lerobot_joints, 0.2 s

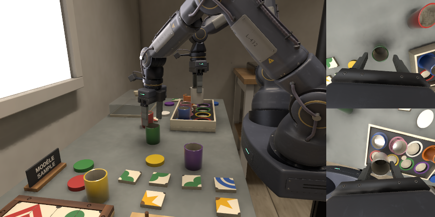R joints 12 6 19 119 -19 59 1, 348 -208 165, -1 9 -100, 29 -95 -9, 54. L joints -25 49 4 84 -26 55 20, 504 -15 93, 7 -3 -100, -41 -91 0, 74. Torso joints 457. Base. Camera 321 740 366, 18 -94 -29, -98 -18 -3
{"right_j1.pos": 12.2, "right_j2.pos": 5.7, "right_j3.pos": 19.2, "right_j4.pos": 119.2, "right_j5.pos": -19.4, "right_j6.pos": 59.1, "right_j7.pos": 0.7, "right_grip.pos": 49, "left_j1.pos": -25.2, "left_j2.pos": 48.7, "left_j3.pos": 4.2, "left_j4.pos": 84.0, "left_j5.pos": -25.7, "left_j6.pos": 55.5, "left_j7.pos": 19.7, "left_grip.pos": 67, "t1.pos": 456.8, "forward.pos": 0.0, "left.pos": 0.0, "turn_left.pos": 0.0}

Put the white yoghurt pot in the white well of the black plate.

{"right_j1.pos": 17.8, "right_j2.pos": 6.8, "right_j3.pos": 14.8, "right_j4.pos": 113.0, "right_j5.pos": -18.3, "right_j6.pos": 61.2, "right_j7.pos": -8.9, "right_grip.pos": 45, "left_j1.pos": -25.2, "left_j2.pos": 48.7, "left_j3.pos": 4.2, "left_j4.pos": 84.0, "left_j5.pos": -25.7, "left_j6.pos": 55.5, "left_j7.pos": 19.7, "left_grip.pos": 67, "t1.pos": 456.8, "forward.pos": -0.2, "left.pos": -0.1, "turn_left.pos": 0.0}
